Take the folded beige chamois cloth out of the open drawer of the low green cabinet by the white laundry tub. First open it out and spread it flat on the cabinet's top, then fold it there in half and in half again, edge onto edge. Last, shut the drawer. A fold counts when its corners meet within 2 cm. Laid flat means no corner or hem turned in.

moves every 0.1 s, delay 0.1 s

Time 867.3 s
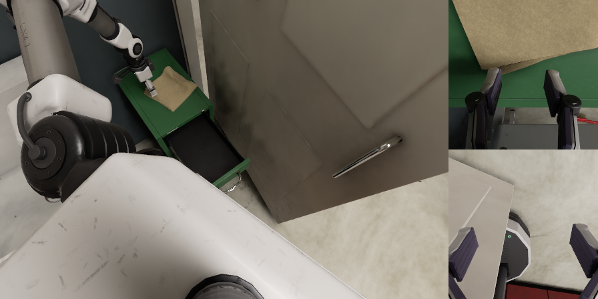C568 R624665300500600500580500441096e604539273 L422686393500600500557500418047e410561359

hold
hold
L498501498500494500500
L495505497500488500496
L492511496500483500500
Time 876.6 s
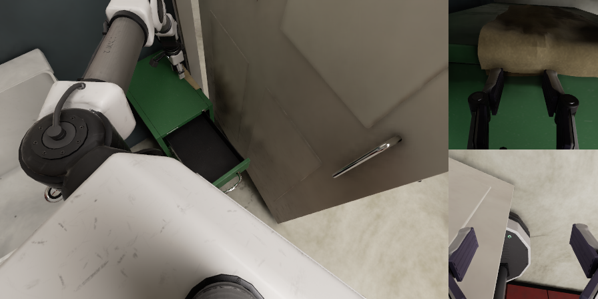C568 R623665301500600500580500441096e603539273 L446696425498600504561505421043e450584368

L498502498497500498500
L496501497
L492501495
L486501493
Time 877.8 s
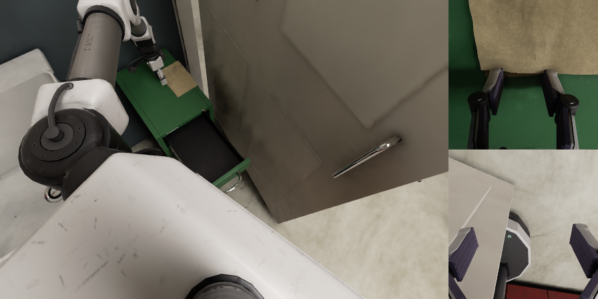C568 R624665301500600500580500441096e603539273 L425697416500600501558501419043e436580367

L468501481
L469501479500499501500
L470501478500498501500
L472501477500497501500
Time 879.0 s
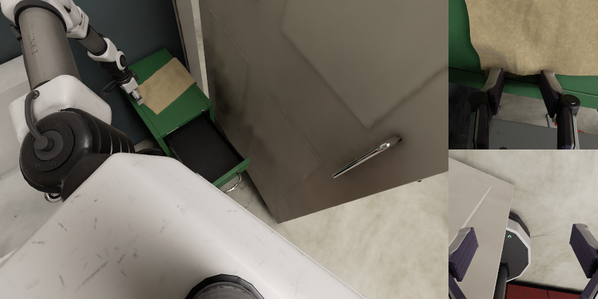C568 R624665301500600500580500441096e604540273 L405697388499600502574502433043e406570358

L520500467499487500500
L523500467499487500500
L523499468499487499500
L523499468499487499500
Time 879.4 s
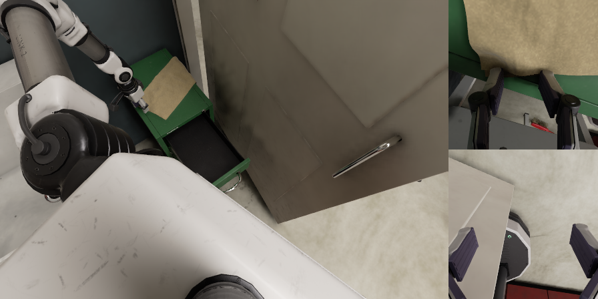C568 R624665301500600500580500441096e604540273 L412697377498600501585502447042e402568356

L523500468500487499500
L523500469500487499500
L523500471500488499500
L521501474499489499500
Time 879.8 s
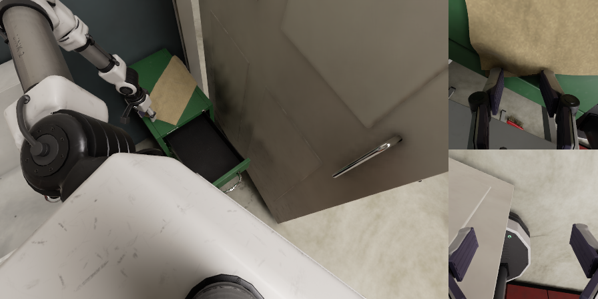C568 R624665301500600500580500441096e604539273 L421697366499600502593502463042e401567355

L517501478499491499500
L512501483499493499500
L508501489
L505501493500498499500
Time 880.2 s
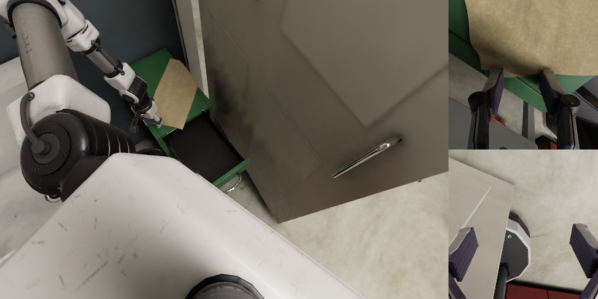C568 R624665301500600500580500441096e604540273 L426697359499600501597501474042e405567358

L502501496
hold
hold
hold
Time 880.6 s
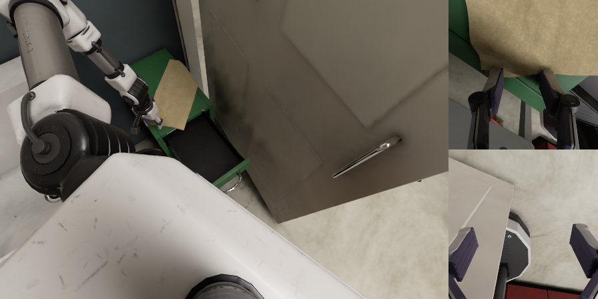C568 R624665301500600500580500441096e604540273 L427697359499600502597501475042e406567358

L501499498
L501498498499498500497
L500497498498494499500
L500496498498490499494
L499496498497486498500
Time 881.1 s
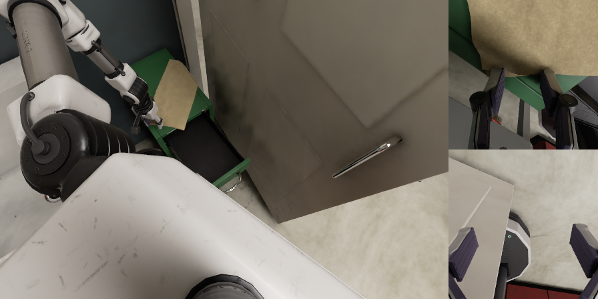C568 R624665301500600500580500441096e604539273 L427696358499600500598501478040e405567357

L499498498497483498497
L499500499498484498500
L499501499498487499500
L499501499499492500500
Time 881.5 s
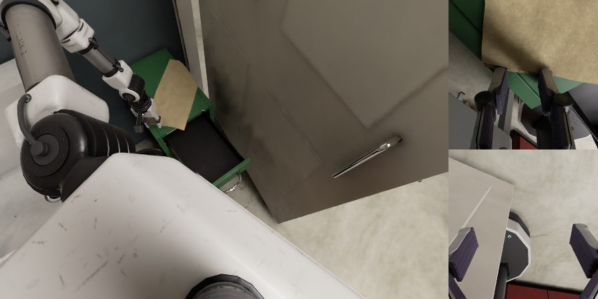C568 R624665301500600500580500441096e604539273 L427696358502600497600498499034e403567356

L500502498
L500501498500499500500
hold
hold
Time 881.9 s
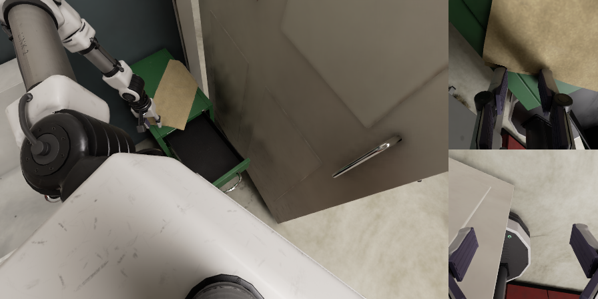C568 R624665301500600500580500441096e604540273 L426697358502600496600498506034e403567357

hold
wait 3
L500502499500500500506
L501502499
L502502499500501500513
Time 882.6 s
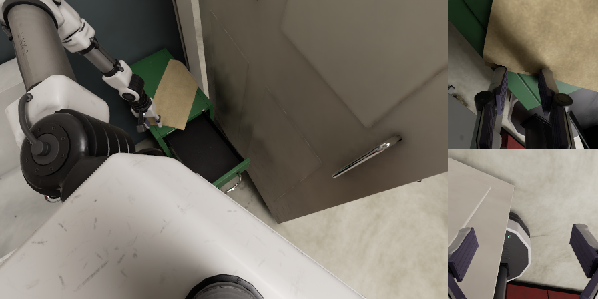C568 R624665301500600500580500441096e604540273 L426697358502600496600498507035e403567357

L503502499
L504501499500500501510
L505502499
L506502499499500500510
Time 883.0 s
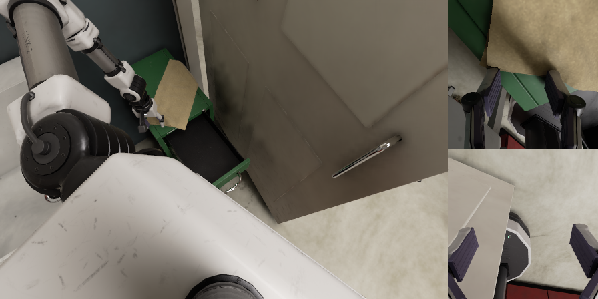C568 R624665301500600500580500441096e604540273 L428697358502600496600498506057e406567358

L506502499
L506502499500501500508
L506502499
L505502499500500500507
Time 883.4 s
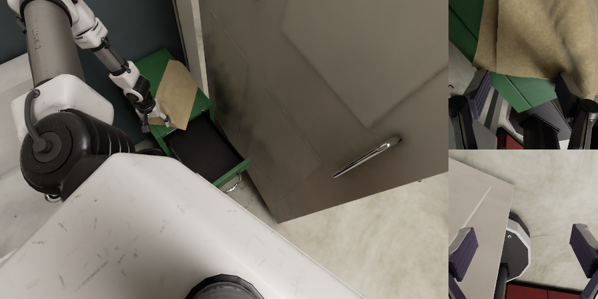C568 R624665301500600500580500441096e604539273 L430698358501600496600499506074e412567361

L505503499
L505502499500500500506
L504502499
L503502499
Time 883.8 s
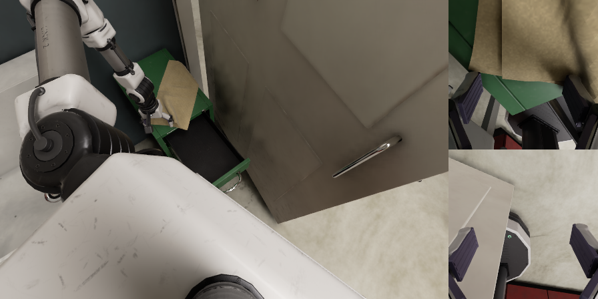C568 R624665301500600500580500441096e604539273 L432699358501600495600499506087e416568363

hold
L501501499
hold
hold
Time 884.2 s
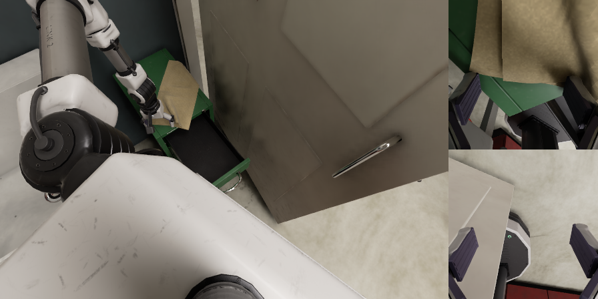C568 R624665301500600500580500441096e604539273 L433700358501600496600499506088e418568364

L500495500500500500492
L500488502500500500490
L498482508501500499490
L497479515501501499467
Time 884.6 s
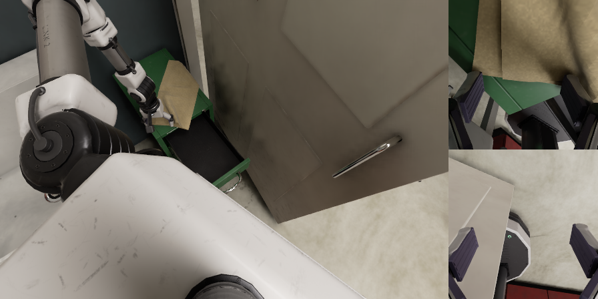C568 R624665301500600500580500441096e604539273 L433698359501600496600500506079e415567362

L495484526501501499500
L493491535501501499460
L492495541501500498478
L492497541501500498482
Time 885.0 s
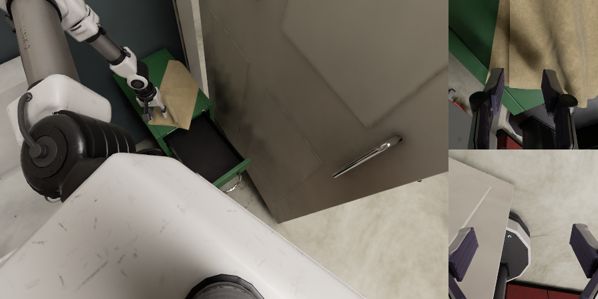C568 R624665301500600500580500441096e604539273 L431692369502600497600498505032e408563359

L493499534501501498500
L495503525502501499500
L498507514
L500510505501500500500
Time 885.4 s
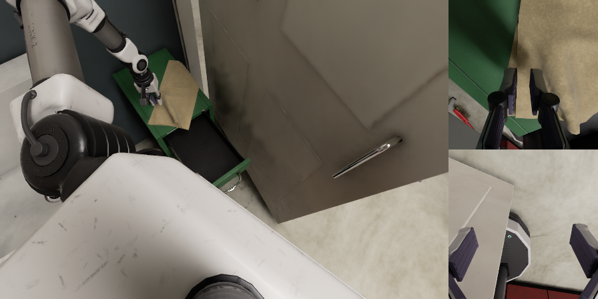C568 R624665301500600500580500441096e604539273 L428692383505600498600495505014e413563361

L500509500
L500505498
L500501498
L500499498
